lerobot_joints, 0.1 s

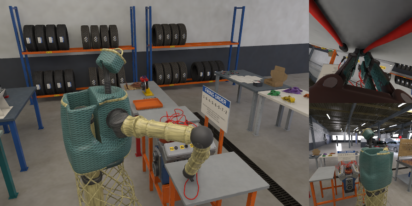R joints 111 57 11 121 96 -34 -22, 580 -267 30, 56 69 -46, -78 63 0, 15. Torso joints 834. Base. Camera -278 -1453 1128, 39 84 -37, 91 -42 -1
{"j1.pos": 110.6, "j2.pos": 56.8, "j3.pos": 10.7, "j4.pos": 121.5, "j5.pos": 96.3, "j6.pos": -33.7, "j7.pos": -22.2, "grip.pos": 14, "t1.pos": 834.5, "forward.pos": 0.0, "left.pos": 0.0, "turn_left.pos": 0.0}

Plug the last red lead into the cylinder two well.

{"j1.pos": 110.9, "j2.pos": 56.9, "j3.pos": 10.6, "j4.pos": 121.7, "j5.pos": 96.3, "j6.pos": -33.6, "j7.pos": -22.3, "grip.pos": 0, "t1.pos": 834.5, "forward.pos": 0.0, "left.pos": 0.0, "turn_left.pos": 0.0}
